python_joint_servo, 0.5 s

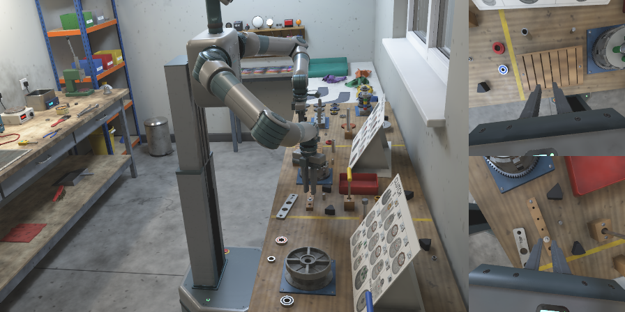R joints 64 50 -102 120 -122 72 16, 440 -248 65, 0 0 -100, 87 -49 0, 23. L joints 73 53 -110 135 58 -75 89, 378 242 129, 0 0 -100, 1 -100 0, 29. Torso joints 918. Base. Camera 544 -1889 953, -22 89 -40, 98 20 -10
right.servo_j([1.112, 0.874, -1.777, 2.089, -2.130, 1.259, 0.284])
right.gripper.move(0.023)
left.servo_j([1.280, 0.923, -1.915, 2.364, 1.018, -1.314, 1.555])
left.gripper.move(0.029)
torso.move(0.918)
base.move(0.000, 0.000, 0.000)

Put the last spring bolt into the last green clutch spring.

right.servo_j([1.115, 0.864, -1.803, 2.074, -2.140, 1.238, 0.258])
